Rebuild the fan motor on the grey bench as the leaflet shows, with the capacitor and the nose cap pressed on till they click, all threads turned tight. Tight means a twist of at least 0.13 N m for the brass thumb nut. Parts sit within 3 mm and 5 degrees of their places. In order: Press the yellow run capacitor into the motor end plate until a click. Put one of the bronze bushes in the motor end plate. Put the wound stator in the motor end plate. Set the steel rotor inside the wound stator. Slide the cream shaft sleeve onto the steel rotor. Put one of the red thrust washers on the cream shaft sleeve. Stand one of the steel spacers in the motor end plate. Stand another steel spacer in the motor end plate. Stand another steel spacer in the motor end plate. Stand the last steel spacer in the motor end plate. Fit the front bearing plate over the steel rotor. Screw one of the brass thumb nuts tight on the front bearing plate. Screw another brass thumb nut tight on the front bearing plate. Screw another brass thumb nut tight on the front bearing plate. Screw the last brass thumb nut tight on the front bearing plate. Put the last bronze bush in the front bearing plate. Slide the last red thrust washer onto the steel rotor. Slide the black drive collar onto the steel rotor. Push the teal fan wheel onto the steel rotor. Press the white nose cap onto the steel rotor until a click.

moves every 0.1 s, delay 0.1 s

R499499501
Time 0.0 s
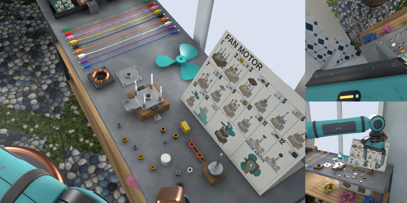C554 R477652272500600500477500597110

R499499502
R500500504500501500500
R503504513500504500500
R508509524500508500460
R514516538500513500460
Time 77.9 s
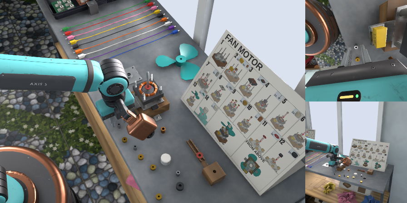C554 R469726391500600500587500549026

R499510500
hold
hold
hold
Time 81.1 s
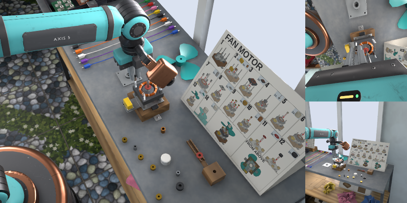C554 R483698417500600500587500549011

R499505499
R499505499
hold
hold
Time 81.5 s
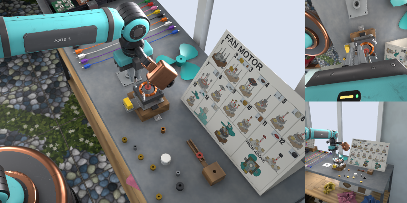C554 R483700417500600500587500549011

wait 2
R500503500
R500508500
R500515500
R499518499
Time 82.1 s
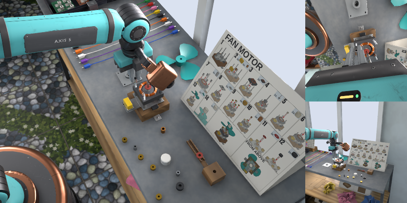C554 R483701417500600500587500549011

R499516499
R499512499
hold
hold
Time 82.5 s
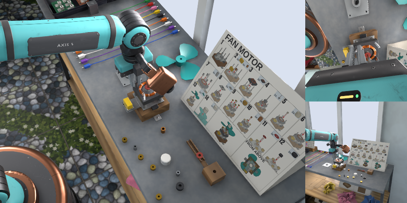C554 R483707417500600500587500549011

hold
hold
R499499500500500500510
R499499500500500500508
hold
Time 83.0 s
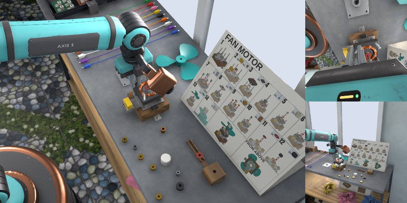C554 R483707417500600500587500549020

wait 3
R499497499
R499493498
R499482497
R500470495
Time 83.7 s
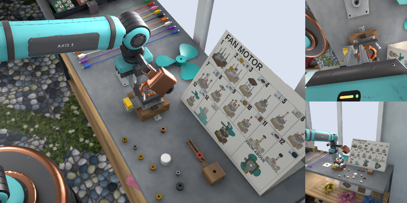C554 R483707417500600500587500549019

R500457491
R500451486
R499458478
R499475470500500500507
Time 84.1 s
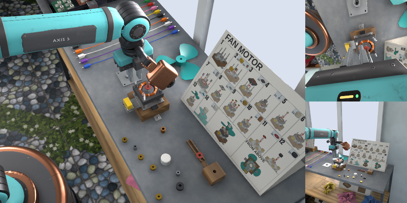C554 R483694414500600500587500549019

R499500462
R500522456
R500537451
R500544449
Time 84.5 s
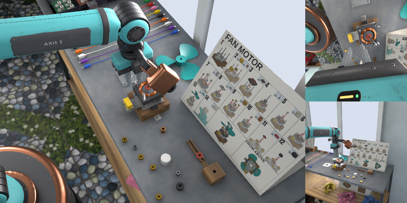C554 R483692404500600500587500549026

R500546448
R499547448
R499547449
R499546451
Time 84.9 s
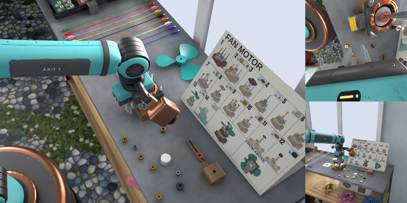C554 R483707388500600501587500549026

R499540457
R500533464
R500521475
R499512485
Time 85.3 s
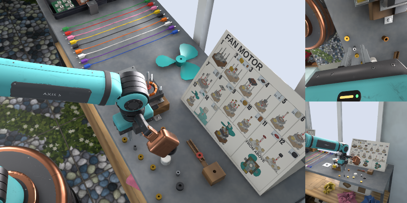C554 R483722372500600501587500549026

R499504494
R499501498
hold
hold
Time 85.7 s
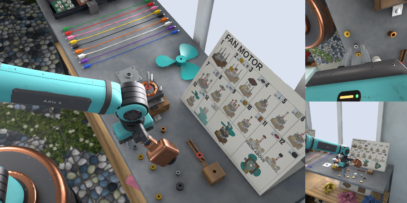C554 R483724370500600500587500549026

hold
R499501500
R499503500
R499509500
R499513500
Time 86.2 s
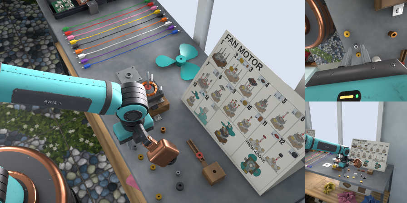C554 R483725370500600500587500549026

R499513500
R499510500
hold
hold
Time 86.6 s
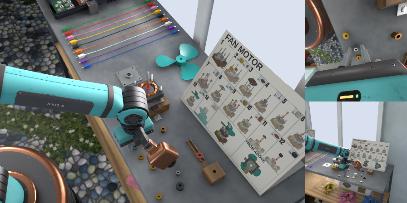C554 R483729370500600500587500549026

hold
R500499500500500500474
hold
hold
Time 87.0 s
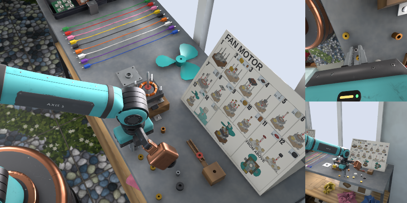C554 R483730370500600500587500549011

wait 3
R499497500
R499493501
R499484503
R501473508
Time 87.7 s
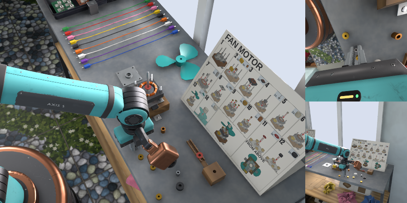C554 R484729370500600500587500549011

R503462516
R505454526
R506450535
R508449542
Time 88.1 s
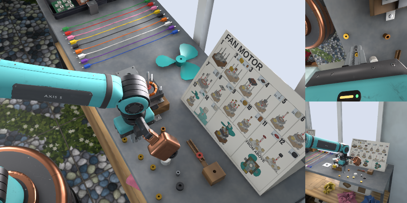C554 R484719374500600500587500549011

R508450545
R509452546
R509460545
R508469543
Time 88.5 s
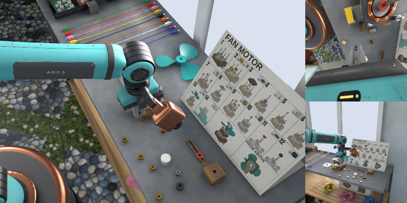C554 R487703388500600499587500549011

R507485538
R505498530
R503505520
R502505511
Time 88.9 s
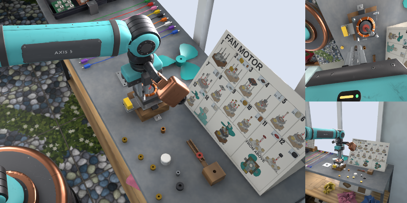C554 R490696401500600499587501549011

R500503504
hold
hold
hold
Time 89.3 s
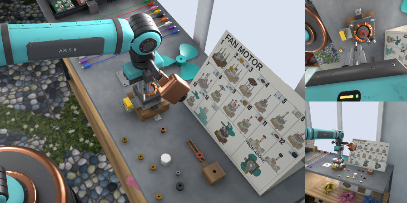C554 R491698403500600500587500549011

hold
R499501500
R499502500
R500504500
R500504499
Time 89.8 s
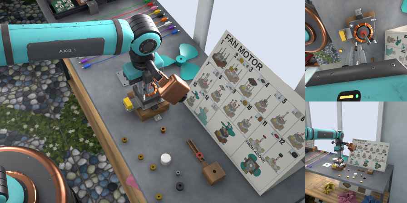C554 R490699404500600500587500549011

R500503499
hold
R499500500
hold
hold
